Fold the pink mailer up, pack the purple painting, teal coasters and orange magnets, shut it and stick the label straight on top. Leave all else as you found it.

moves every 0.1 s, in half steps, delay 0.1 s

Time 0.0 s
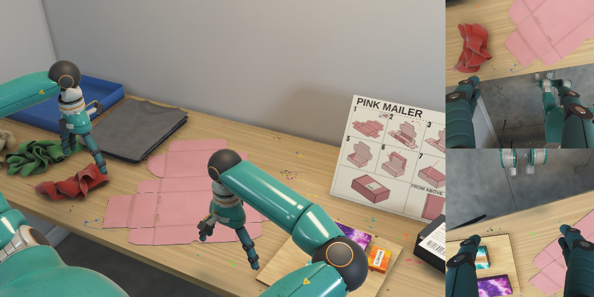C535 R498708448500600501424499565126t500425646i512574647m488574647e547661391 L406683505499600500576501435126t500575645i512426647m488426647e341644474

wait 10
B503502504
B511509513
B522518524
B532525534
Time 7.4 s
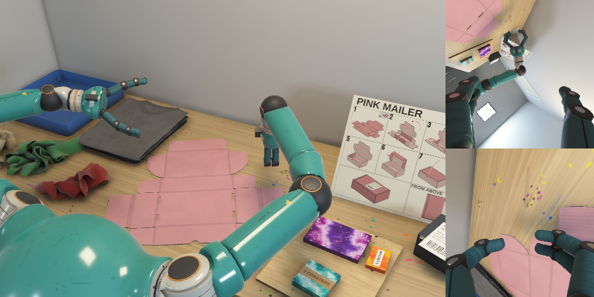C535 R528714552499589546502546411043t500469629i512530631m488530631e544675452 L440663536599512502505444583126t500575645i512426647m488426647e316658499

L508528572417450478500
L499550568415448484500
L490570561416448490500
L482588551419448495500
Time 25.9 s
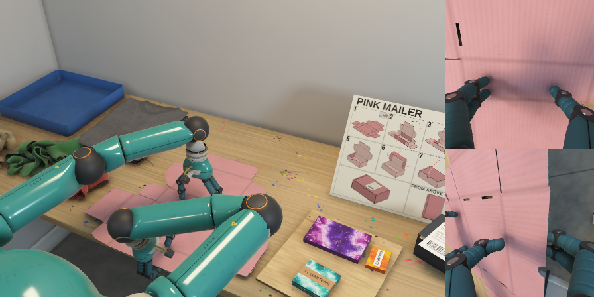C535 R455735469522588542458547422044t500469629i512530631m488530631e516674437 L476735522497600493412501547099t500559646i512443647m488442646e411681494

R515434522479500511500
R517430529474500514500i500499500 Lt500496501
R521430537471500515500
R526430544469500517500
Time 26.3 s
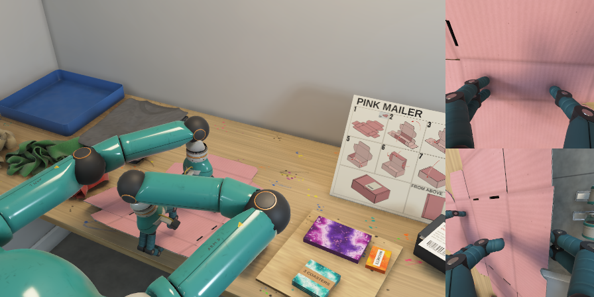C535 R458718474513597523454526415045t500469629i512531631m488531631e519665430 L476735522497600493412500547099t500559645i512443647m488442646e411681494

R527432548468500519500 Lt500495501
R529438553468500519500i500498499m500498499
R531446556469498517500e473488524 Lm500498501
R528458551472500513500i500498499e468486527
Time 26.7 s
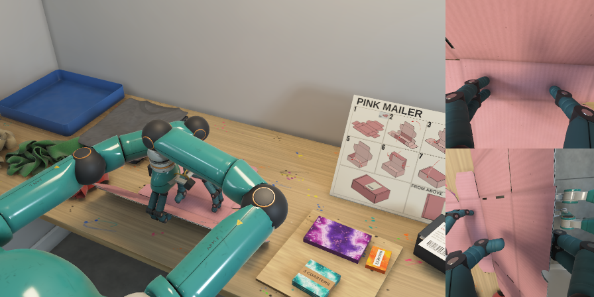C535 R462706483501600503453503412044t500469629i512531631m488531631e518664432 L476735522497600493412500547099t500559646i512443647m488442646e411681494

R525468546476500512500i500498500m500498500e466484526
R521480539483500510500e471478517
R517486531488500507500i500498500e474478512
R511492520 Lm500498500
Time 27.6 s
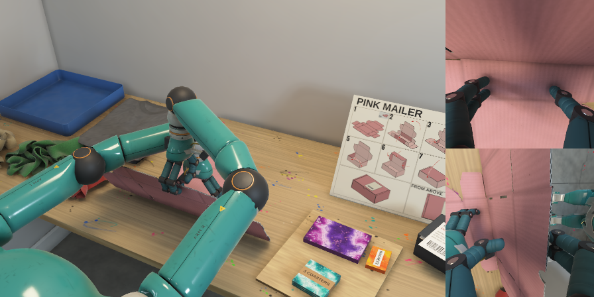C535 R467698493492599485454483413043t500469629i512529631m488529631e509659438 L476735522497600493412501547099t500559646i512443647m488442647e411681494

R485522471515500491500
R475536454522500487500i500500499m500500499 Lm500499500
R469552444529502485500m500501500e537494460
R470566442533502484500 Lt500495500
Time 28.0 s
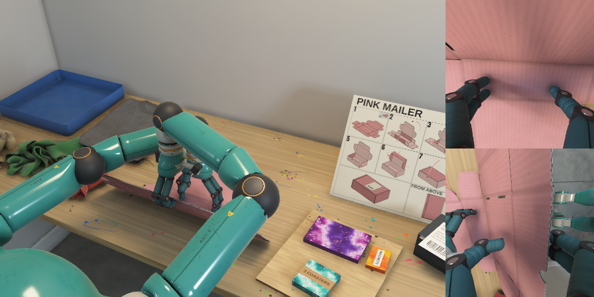C535 R463704485499600498453498412043t500469629i512529630m488529630e514659433 L476735522497600493412501547099t500559646i512443647m488442647e411681494

R473574445536500482500
R477578455534500482500i500500501
R481578464531500483500
R484568475526500486500
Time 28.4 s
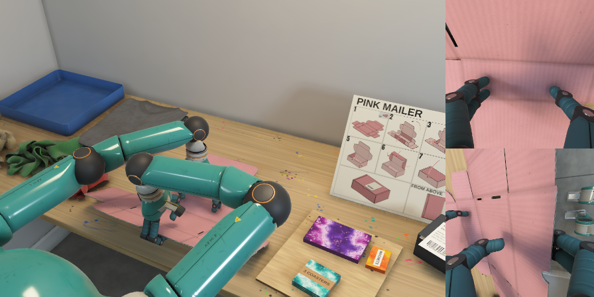C535 R458720475513596524454527415043t500469629i512529630m488530631e519659428 L476735522497600492412501547099t500559645i512443647m488442646e411681494

R489554485521500489500e486514521 L502518501
R497542495509500496500e493512513 L494500498500500500500t500495501
R503534503495500503500 L486480496502500501500
R503520503 L469468492505498497500m500501500e443472543
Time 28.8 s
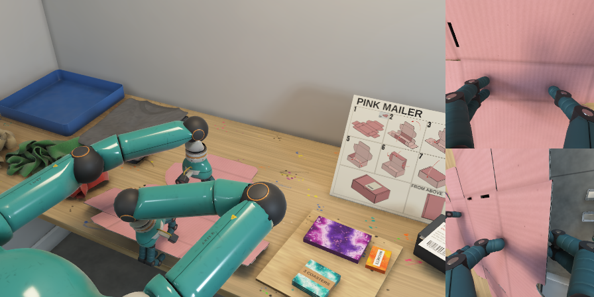C535 R456731472518592535456539419043t500469629i512529631m488530631e517663432 L475735522497600493412501547097t500555645i512443647m488441646e409681495

L452468485510498494500t500502500
L441476482510500494500t500504500
R502500501 L437482479510500494500
R504498501498500501500 L429490471512500495500t500503500
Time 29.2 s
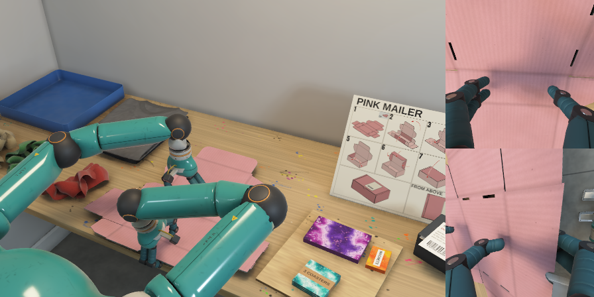C535 R456733472517593533456537418043t500469629i512529631m488530631e517664432 L465729519501600500412501547097t500557646i512443647m488442646e394675505

R504498499 L423498461512500493500
R506498500 L439514457
R506498500 L462530463502500499500
R506496500498500501500 L483536477e484506504
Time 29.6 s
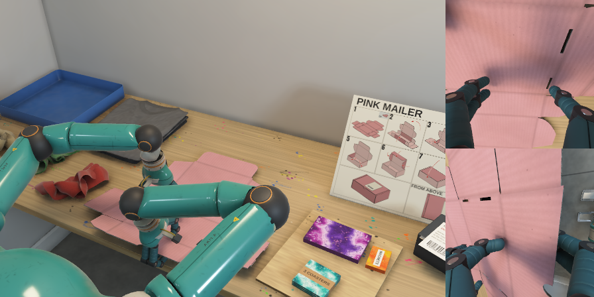C535 R458732472517593532456536418043t500469629i512529631m488530631e518664431 L451730511505600507412501547099t500559646i512443647m488442646e375674511

R506496500 L494534490e493510502
R506496500 L497534495e499514502
R506498500 L497540497
Rm500498499 L498536499
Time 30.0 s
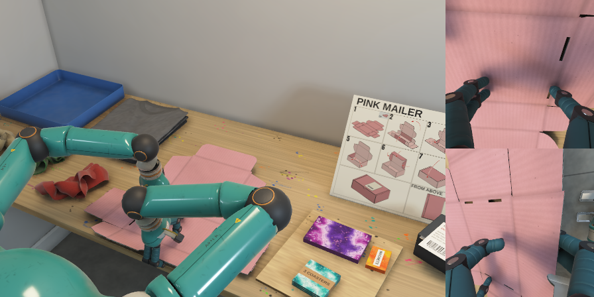C535 R459732472516594531455535418046t500469629i512532632m488532632e520664430 L450734509506599508412502547100t500559645i512443646m488442646e373676512

R504494501498498501500i500498498m500497498 Li500500501
Ri500497497m500496498
Rm500496497 Lt500499500
Ri500496497m500495497
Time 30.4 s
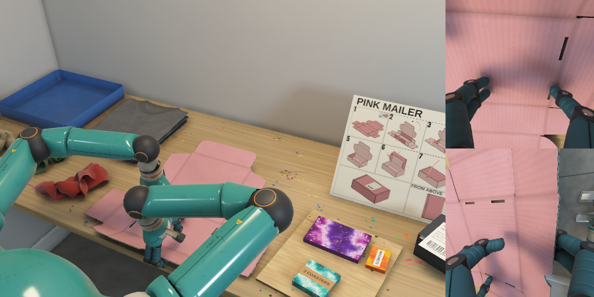C535 R459732472516594531456534417046t500469630i512532632m488532632e520664429 L450735509506600508411501546100t500559645i512443646m488442646e373676512

Ri500496497
Ri500496497m500495497 L496528499t500499501i500500502
hold
Ri500496498
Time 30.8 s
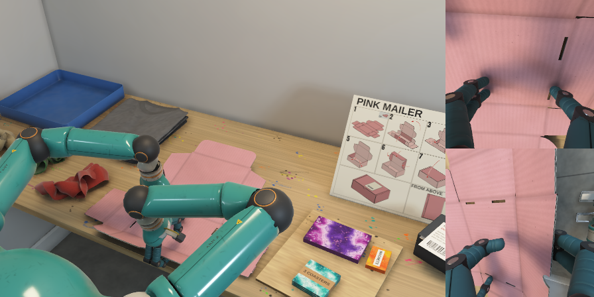C535 R459732472516594531456534417044t500469629i512531630m488531631e520664429 L450735509506600508411502546100t500559645i512442646m488442646e373676512

Ri500496498
R502496501 Lt500499501
R525486498493500502500m500495498
R552478497488500505500
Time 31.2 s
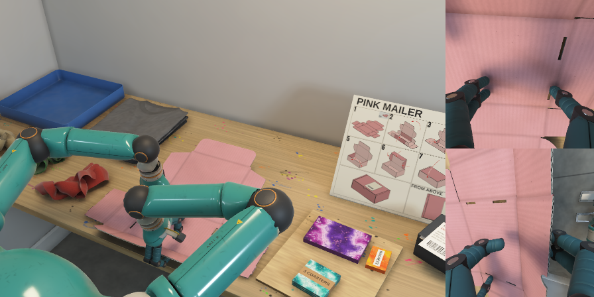C535 R460731472516594530456534417044t500469629i512530630m488530630e520664429 L450735509506600508411502546099t500559645i512442647m488442646e373676512

R553476510485500509500i500496499
R537480526483498508500 Li500503501
R525484540488498505500 Li500505501
R522488543 Lt500499500i500502500m500502500
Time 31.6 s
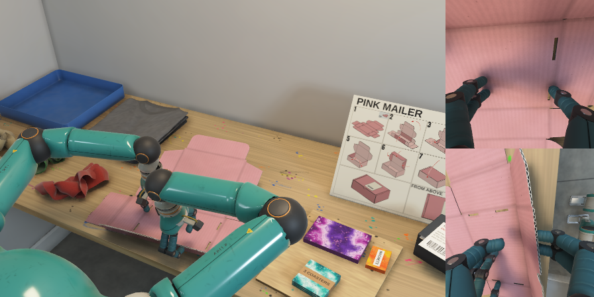C535 R469727475511597521455524414043t500469629i512528630m488530630e526663422 L450735508505600508411501546099t500557646i512439647m488442646e373676512

R522496543500502500500 Lt500495501i500505501m500505501
R524504543502502499500i500499500 Lt500492501i500508501m500508501
R524510542505500497500
R521518537505500497500i500501501e496504507 Lt500494500i500508501m500503500
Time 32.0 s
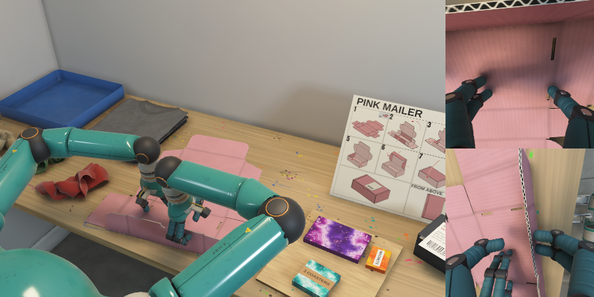C535 R473725483511597522455524414042t500469629i512527629m488530630e525664423 L450735508505600509411500546096t500555646i512438646m488448647e373676512

R514526524i500502501 Lt500497500i500507501m500499500
R509530515i500502501m500496500 Lt500499500m500497500
R505534505m500497501 Lt500500501i500506501m500496500
R501534502501500498500i500501500m500499502
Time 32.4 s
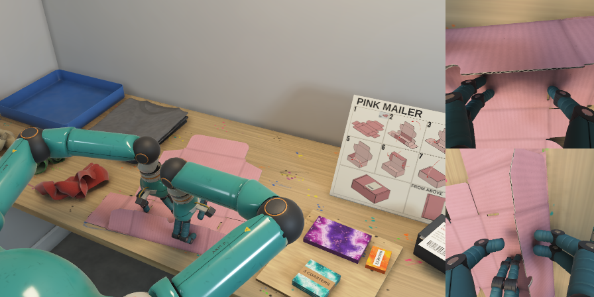C535 R475730487512597523455526415041t500469630i512529630m488526628e525667424 L450735508505600508411500547095t500556645i512438646m488448647e373676512

R502526501i500501500m500501503 Lt500501501i500505501m500496500
R502518501m500504504
Rm500506506 Lt500501500i500504501m500498499
Rm500508507
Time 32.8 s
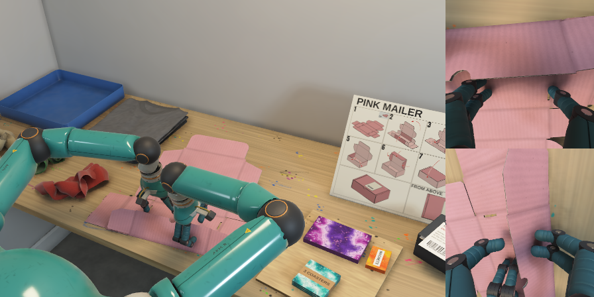C535 R475732487512596524455527415040t500469630i512530630m488523626e525667424 L450735508505600509411500547097t500556646i512439646m488445647e373676512

Rm500509508
R501520502m500511508 Lt500501500i500503501m500499500
R501526502m500511508
R503526503m500511508
